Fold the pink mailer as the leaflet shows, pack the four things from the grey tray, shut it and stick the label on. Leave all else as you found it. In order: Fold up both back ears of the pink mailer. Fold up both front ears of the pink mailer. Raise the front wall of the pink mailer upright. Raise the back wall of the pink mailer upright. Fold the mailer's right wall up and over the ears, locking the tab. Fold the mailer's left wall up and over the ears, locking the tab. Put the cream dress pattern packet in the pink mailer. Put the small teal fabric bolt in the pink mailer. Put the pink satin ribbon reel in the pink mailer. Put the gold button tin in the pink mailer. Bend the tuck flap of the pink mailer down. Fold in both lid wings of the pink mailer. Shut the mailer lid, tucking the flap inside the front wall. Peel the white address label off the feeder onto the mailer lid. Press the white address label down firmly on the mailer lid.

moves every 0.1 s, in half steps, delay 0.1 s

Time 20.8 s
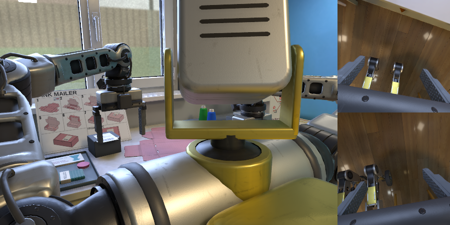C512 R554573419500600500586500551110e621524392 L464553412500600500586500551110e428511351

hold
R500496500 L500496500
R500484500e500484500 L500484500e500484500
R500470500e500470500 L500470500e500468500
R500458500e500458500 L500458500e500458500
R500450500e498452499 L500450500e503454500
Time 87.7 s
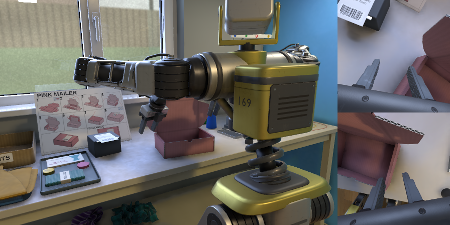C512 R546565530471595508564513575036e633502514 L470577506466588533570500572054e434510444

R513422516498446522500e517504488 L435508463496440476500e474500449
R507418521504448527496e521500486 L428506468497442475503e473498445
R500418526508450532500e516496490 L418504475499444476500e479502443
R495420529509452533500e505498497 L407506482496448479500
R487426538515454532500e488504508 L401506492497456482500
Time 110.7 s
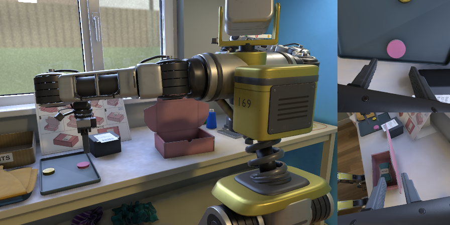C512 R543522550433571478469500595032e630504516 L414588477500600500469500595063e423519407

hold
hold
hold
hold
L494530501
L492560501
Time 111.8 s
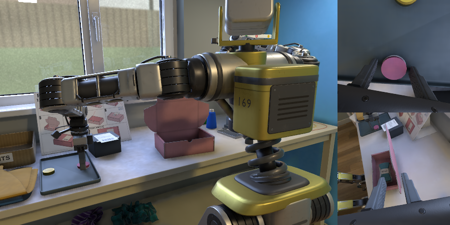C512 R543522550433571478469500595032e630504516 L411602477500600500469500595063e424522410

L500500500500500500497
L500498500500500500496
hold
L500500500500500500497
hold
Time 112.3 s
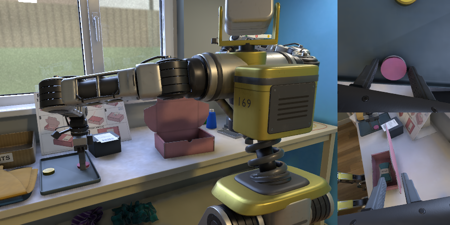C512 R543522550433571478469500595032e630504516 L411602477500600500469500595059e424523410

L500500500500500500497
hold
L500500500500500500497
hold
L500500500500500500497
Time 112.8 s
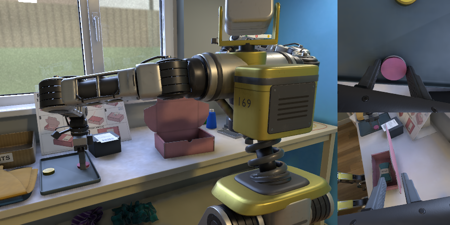C512 R543522550433571478469500595032e630504516 L411602477500600500469500595050e424523410

hold
L500500500500500500497
hold
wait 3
L500468500
L502436501
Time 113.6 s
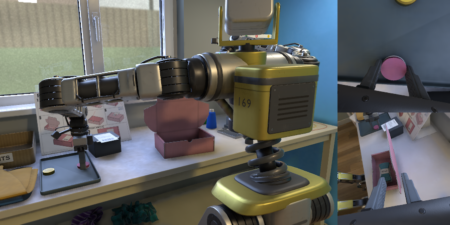C512 R543522550433571478469500595032e630504516 L411602477500600500469500595046e424523410

L504412501
L513406506
L542424518
L573450530
L592476538e501490537
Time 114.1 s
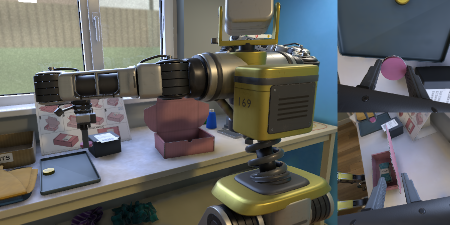C512 R543522550433571478469500595032e630504516 L417580480500600500469500595046e423517407

L598494540
L601500543
L601502543
L601500540
L601500540
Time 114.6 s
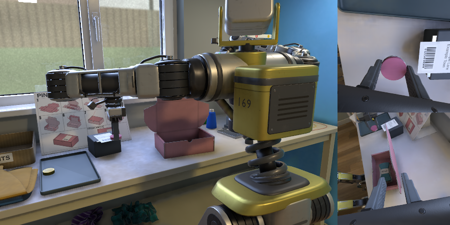C512 R543522550433571478469500595032e630504516 L444579491500600500469500595046e425517420

L601500540e522498569
L602500539500502500500
L602498539
L602498539501502498500
L600498539
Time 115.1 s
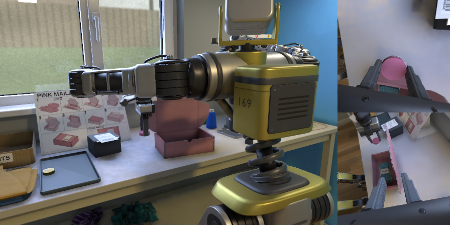C512 R543522550433571478469500595032e630504516 L472578502499600500470500595046e432518440

L601498537500502500500
L602498539500502500500e562496576
L602498539
L601498537501502498500
L601502537
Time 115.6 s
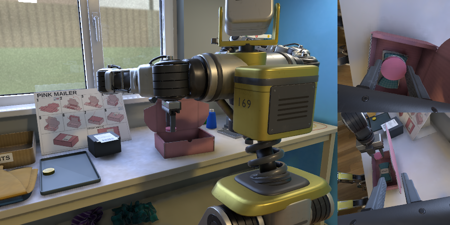C512 R543522550433571478469500595032e630504516 L500578512500600500471500596046e447518460

L596516536500502500500
L585534535
L552560524e554530523
L518578512e526536506
L501572506e511534499
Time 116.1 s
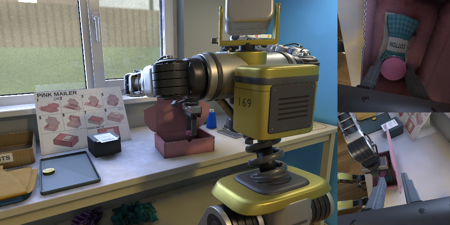C512 R543522550433571478469500595032e630504516 L521587521500600499472501596046e467523473

L499552502501500498514e504524498
L500526500
L498508499
hold
hold
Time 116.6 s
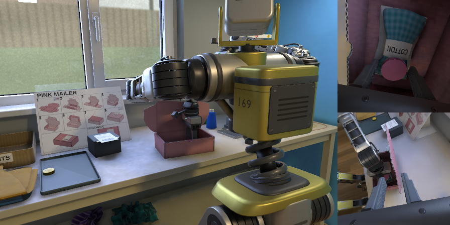C512 R543522550433571478469500595032e630504516 L521597521500600500472500596060e469529473

hold
L499454502
L491412498
L464412487
L434440473499498502500
L412468466500496500500e424476457
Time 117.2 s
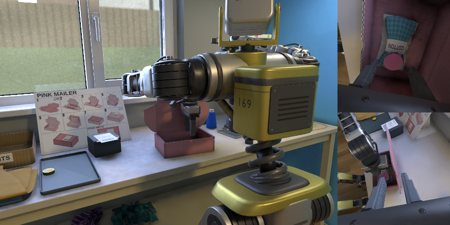C512 R543522550433571478469500595032e630504516 L518583520500600500472500596060e464522471

L405488462500494500497
L400498461
L399502460497496500500
L399500460497494500500
L400500461500494500500e441492427
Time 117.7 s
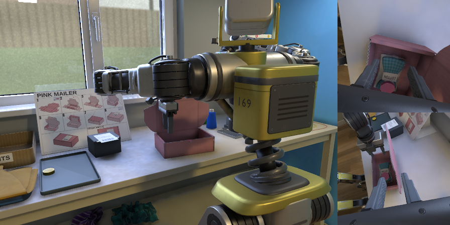C512 R543522550433571478469500595032e630504516 L492579510500600500468500595057e443519456

L400500461500496500500e449490429
L400500461500496500500e455492425
L398500461499496502500
L399500460499496502500
L400500461500496500500
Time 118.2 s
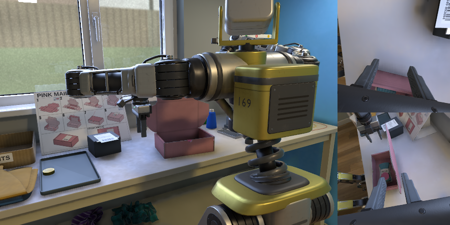C512 R543522550433571478469500595032e630504516 L464579499500600500464500593057e430518436

L402500460500494500500
L400500458
L401502457499496502500
L401502457500494500500
L401502457500494500500e493488451
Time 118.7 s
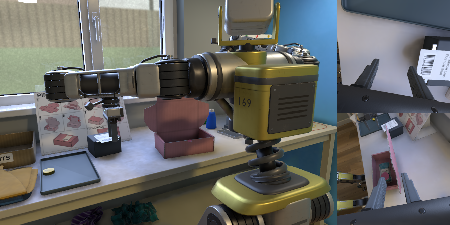C512 R543522550433571478469500595032e630504516 L437579487500600500460500592057e424517417

L401500457e497490456
L402500460499496502500
L401502457499494502500
L401504457500494500500
L402508460
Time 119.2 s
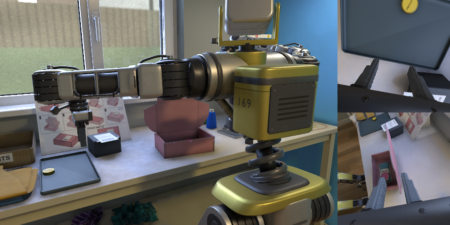C512 R543522550433571478469500595032e630504516 L410579475500600500456500590057e423516405

L405518462502496501500
L415542465
L429558474
L459542487499500502500
L487516497
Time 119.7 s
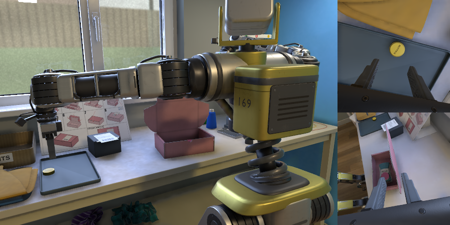C512 R543522550433571478469500595032e630504516 L386587465501600501453500588057e423519405

hold
hold
L496530499500500500497
L493558497e502514517
L494562498e502514520
